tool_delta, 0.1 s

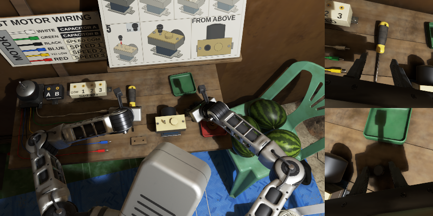R 124 1060 483, -34 82 46, 80 0 60, 44. L -130 996 447, 0 83 56, 100 -1 1, 54. Base. Camera 1860, 0 91 41, 100 0 0

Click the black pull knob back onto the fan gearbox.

R500500500 L480495467496501506500 B500500500
